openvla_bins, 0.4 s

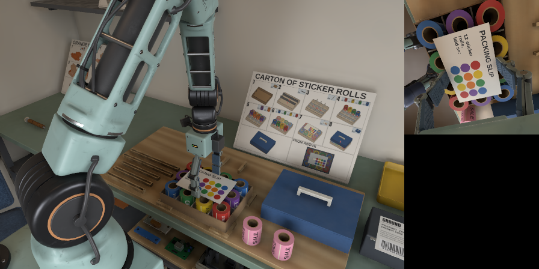R 13 135 865, 3 84 54, 54 -47 70, 99. Base. Camera 664, -3 -85 -53

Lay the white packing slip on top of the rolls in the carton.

128 128 128 127 126 128 207 128 128 128
